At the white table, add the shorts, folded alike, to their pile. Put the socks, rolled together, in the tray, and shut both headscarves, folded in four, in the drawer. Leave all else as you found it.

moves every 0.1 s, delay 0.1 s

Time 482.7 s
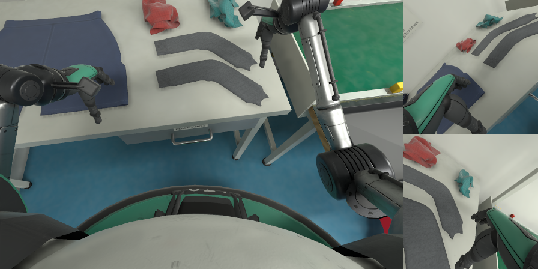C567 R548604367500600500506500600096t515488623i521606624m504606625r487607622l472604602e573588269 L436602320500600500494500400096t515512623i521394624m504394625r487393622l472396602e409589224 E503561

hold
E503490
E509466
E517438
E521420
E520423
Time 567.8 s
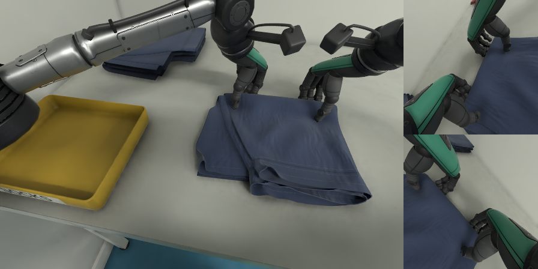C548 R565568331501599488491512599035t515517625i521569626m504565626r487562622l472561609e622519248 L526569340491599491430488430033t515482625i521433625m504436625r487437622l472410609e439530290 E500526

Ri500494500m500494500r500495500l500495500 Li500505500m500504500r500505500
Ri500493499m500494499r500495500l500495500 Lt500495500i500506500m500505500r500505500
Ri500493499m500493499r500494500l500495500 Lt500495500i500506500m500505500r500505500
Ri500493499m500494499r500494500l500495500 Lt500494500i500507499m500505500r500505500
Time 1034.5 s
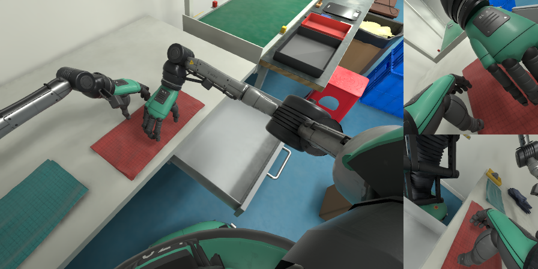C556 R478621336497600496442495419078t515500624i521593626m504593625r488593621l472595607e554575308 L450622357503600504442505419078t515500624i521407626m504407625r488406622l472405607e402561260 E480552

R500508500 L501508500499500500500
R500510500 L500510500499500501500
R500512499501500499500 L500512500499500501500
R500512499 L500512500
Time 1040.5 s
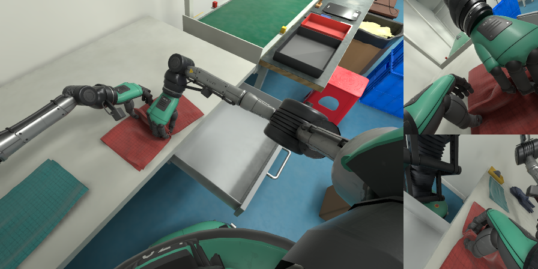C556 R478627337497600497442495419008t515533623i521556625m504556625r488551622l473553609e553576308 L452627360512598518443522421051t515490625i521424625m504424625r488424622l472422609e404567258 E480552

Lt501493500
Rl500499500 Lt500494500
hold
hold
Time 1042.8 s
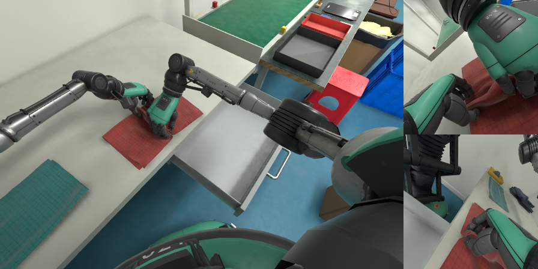C556 R478627337497600496442495419001t516537623i524553625m504553625r487550622l473551609e553576308 L452629360500600501441501419033t515478624i521430625m504430625r488431622l472427609e409563265 E480552

Ri495483493 L498504498501500499500t500496500i500505500m500504500r500505500l501506500
Rt503529487 L498504497t500495500i500505500m500504500r500505500l501506500
Ri495483493m501490495 L497504497t500495500i500506500m500504500r500505500l500506500
Rt503530486m501489495 L498504497t500495500i500506500m500504500r500505500l500506500
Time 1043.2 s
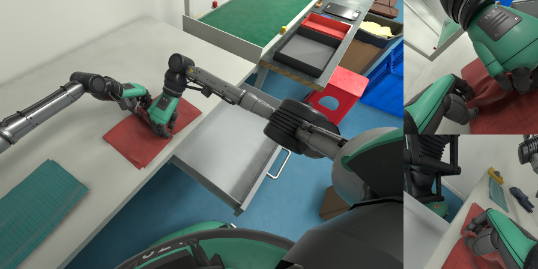C556 R478627337497600496442495419000t516537623i526551625m504552626r487548622l473549609e553576308 L452629359501600502441502419023t515474624i521435626m504435625r488437622l473434610e408564264 E480552

Rt503530486i495482492 L498504498t500495500i500506500m500504500r500505500l500506500e496499497
L498504497501500499500t500495500i500506500m500504500r500505500l500506500e495499497
Ri500480491 Lt500494500i500507500m500504501r500505500l500506500
Rt502530486 L498504497t500494500i500508499m500505500r500505500l500506500
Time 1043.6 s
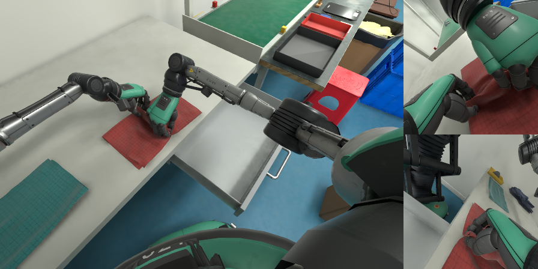C556 R478627337497600496442495419000t517538623i522552626m504551626r487547622l473549609e553576308 L451628358502600502441503419014t515469625i521441626m504440625r488444622l472442610e406563263 E480552

Rm500489495 L498504497t500493500i500509499m500506500r500505500l500506500
L497505497500500500500t500498499i500509498m500506499r500505500l500506500
Li499504499m500507499r500505500
Rt503530486i497480491 L498505498500500500500m500507499
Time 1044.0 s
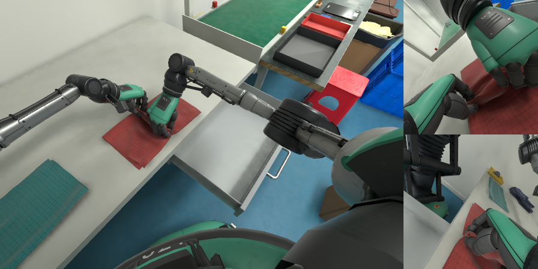C556 R478627337497600496442495419000t516538623i522552626m502550626r487547622l473549609e553576308 L451628358502600503441504419007t515467626i522445627m504443626r488450622l472449610e405563262 E480552

Rt503531486m503490495 Lm500507499
Lm500507499
Lt501490498i500508497m500503498
Ri496479491m501489494 Lt502477492i499515494m501506496
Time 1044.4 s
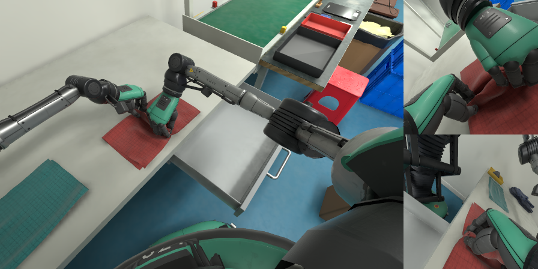C556 R478627337497600496442495419000t517538624i523552626m504551626r487547622l473549609e553576308 L451628357502600504441504419007t515469625i521446627m504448627r488453622l472451610e405563262 E480552

Rt502531485 Lt504466486i498520491m501509494
Lt504464484i498520491
Rt503532484i496479490m502488494
hold
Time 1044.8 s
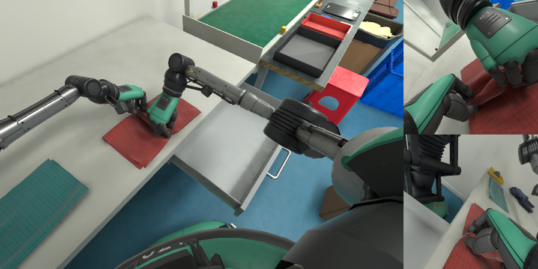C556 R478627337497600496442495419000t517538624i522552626m503550626r487547622l473549609e553576308 L450628357502600504441504419002t514467625i521449626m504450625r488453622l472451610e405563262 E480552

Li499519491
Li499520491
R500501501 L499503500
R500497501 L499499500m501509495
R500494501 L498496500t505465484
R500490500501500499500 L499492500
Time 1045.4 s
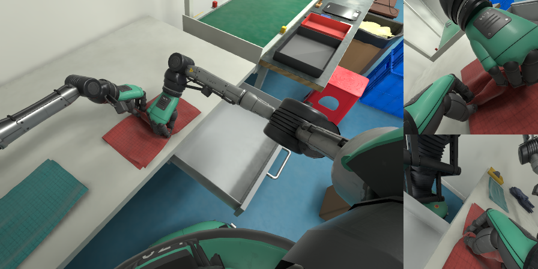C556 R478627336497600496442495419000t517538624i523552626m503550626r487547622l473549609e553576308 L450628357502600503441504419002t514467624i521449626m504449625r488453622l472451610e404563261 E480552

R500487500 L500488500
R500485499t502532485 L501484500
R500484500 L500483500
R500483499501500500500 L500483500
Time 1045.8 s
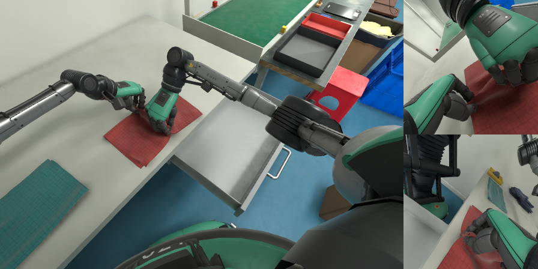C556 R478622337498600497442496419000t517538624i523552626m503549626r487547622l473549609e554575308 L450624357502600503441504419002t514466624i521449626m505449625r488453622l472451610e403561261 E480552

R500481500501500499500 L499481500
R500479499501500499500 L500479500
R500477500501500499500e500496503 L500477499
R500476500501500499500e500496503 L500476499
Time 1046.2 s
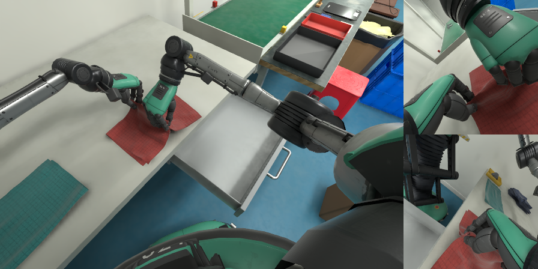C557 R478615336499600498442498419000t517539624i523553626m503549626r487547622l473549609e555573310 L450616357502600503441504419002t514466624i521449626m505449625r488453622l472451610e401559261 E480552

R500474500501500499500e499495504 L500474499
R500473499501500499500 L500473500
R500472499502500499500 L500473500
R500472500 L500472500
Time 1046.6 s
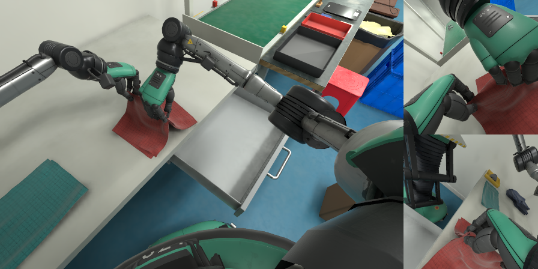C557 R478604336500600500442500419000t517539624i523553626m503549626r487547622l473549609e555571311 L450606357502600503441504419002t514466624i521449626m505449625r488453622l472451610e400555261 E480552

R500472500501500499500e500487508 L500472499e496486501
R500472500501500498500e502482510 L500472500
R500473499502500498500e502482509 L500473500
R500474500e502483509 L500474499
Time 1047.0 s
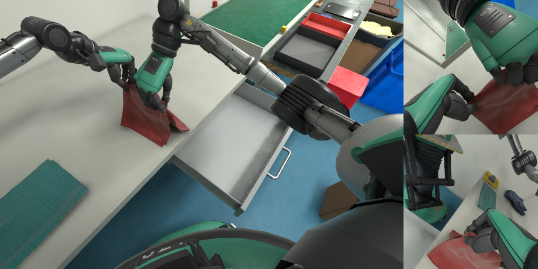C557 R478593336501600502442502419000t517539624i523553626m503549626r487547622l473549609e555566314 L450595357502600504441504419002t514466624i521449626m505449625r488453622l472451610e398550261 E480552

R500475500501500499500e502482509 L500474499501500500500
R500477500501500499500e501484508 L500477499
R500484499 L500484500
hold
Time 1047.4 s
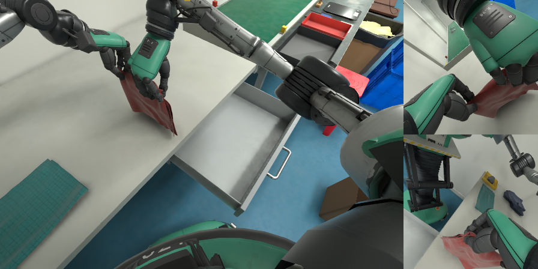C557 R478583336503600504442505419000t517539624i523553626m503549626r487547622l473549609e556559318 L450585357502600504441505419002t514466624i521449626m505449625r488453622l472451610e397546262 E480552

R500499500
hold
hold
hold
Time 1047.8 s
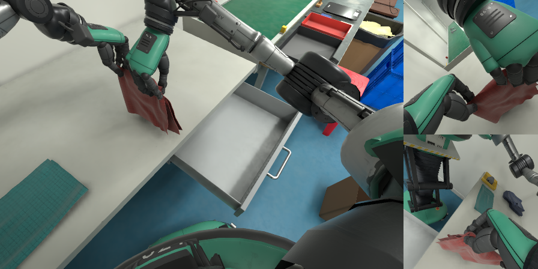C557 R478581336503600504442505419000t517539624i523553626m503549626r487547622l473549609e555558318 L450583357503600504441505419002t514466624i521449626m505449625r488453622l472451610e397545262 E480552

hold
hold
hold
hold
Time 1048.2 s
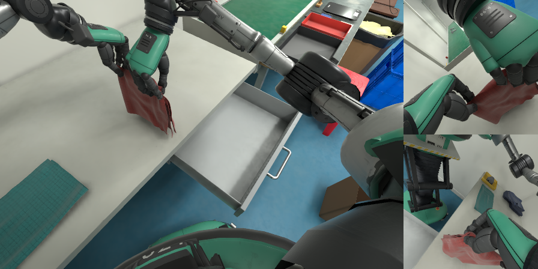C557 R478581336503600504442505419000t517539624i523553626m503549626r487547622l473549609e555558318 L450583357503600504441505419002t514466624i521449626m505449625r488453622l472451610e397545262 E480552

hold
hold
hold
hold
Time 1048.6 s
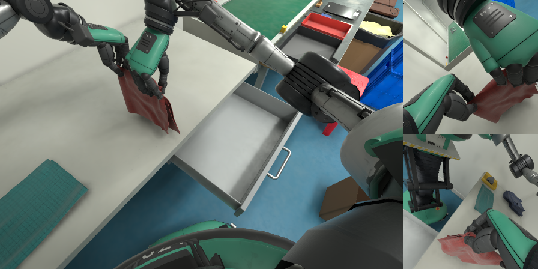C557 R478581336503600504442505419000t517539624i523553626m503549626r487547622l473549609e555558318 L450583357503600504441505419002t514466624i521449626m505449625r488453622l472451610e397545262 E480552

hold
hold
hold
hold
